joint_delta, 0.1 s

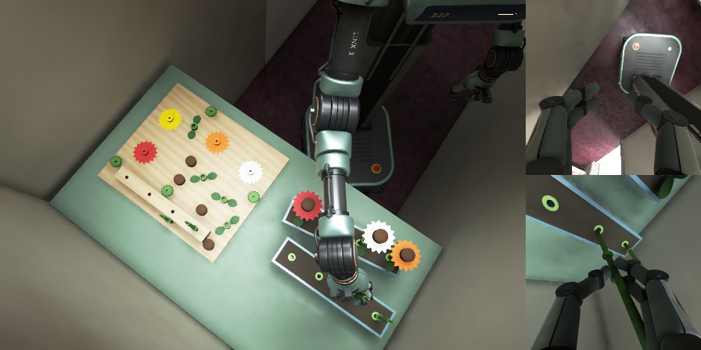R joints 35 7 64 26 -75 -95, 688 -218 191, 41 32 -86, -9 95 31, 0, tips 0 -10 145, 12 9 147, -12 3 145. L joints -59 3 114 0 -55 93, 55 254 -12, 0 3 -100, 1 -100 -3, 39, tips 0 29 145, 12 -28 147, -12 -28 147. Torso joints 908. Base. Camera 628 -448 1168, -25 1 -97, 2 100 1

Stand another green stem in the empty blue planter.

R507492481493512498500t500505498i500493498m500501500 L500499500499500500501t500501501i500500500m500500500
